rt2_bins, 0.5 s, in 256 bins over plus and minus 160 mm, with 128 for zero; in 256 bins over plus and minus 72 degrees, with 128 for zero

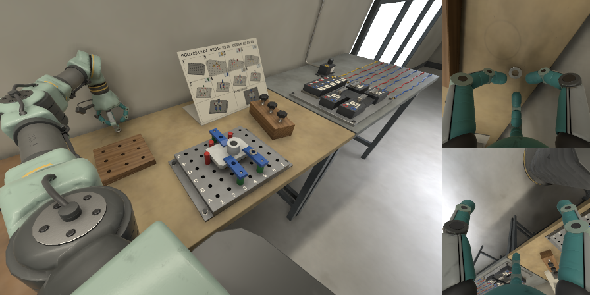R 417 -173 284, 0 0 -100, 0 100 0, 142, tips 0 -82 147, 71 41 147, -71 41 147. L 259 786 26, 0 -1 -100, -62 78 0, 36, tips 0 26 133, 22 -13 132, -22 -13 133. Base. Head 41 43. Camera 86 57 468, 55 48 -68, 66 -75 0

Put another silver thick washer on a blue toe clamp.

0 128 128 128 128 128 128 0 128 128 128 128 128 128 128 128 128 124 125 106 128 128 128 192 128 128 128 128 128 128 128 128 128 128 128 128 128 128
